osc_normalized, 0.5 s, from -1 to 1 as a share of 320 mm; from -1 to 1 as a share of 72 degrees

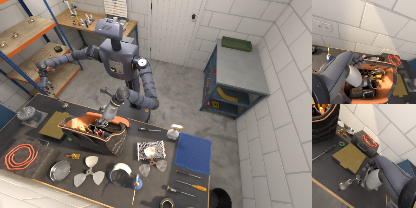R 407 -556 278, 5 7 -100, 98 18 7, 18, tips 15 24 124, 15 70 126, 6 43 74, -10 40 66, -21 39 60. L 586 128 539, 8 -76 -65, -93 -28 22, 49, tips 15 -15 124, 21 -79 125, 4 -79 126, -12 -80 122, -27 -82 109. Base. Camera 844 532 1250, -53 -12 -84, -29 95 5

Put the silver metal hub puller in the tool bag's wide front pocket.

[0.003, -0.001, -0.032, 0.057, -0.001, -0.352, 0.63, 0.000, 0.000, 0.000, 0.000, 0.000, 0.000, 0.000, 0.000, 0.000, 0.000, 0.000, 0.000, 0.000, 0.000, 0.000, 0.000, 0.000, 0.000, 0.000, 0.000, 0.000, -0.03, 0.000, 0.000, 0.000, 0.000, 0.000, 0.000, 0.000, 0.000, 0.000, 0.000, 0.000, 0.000, 0.000, 0.000, 0.000, 0.000, 0.000, 0.000]
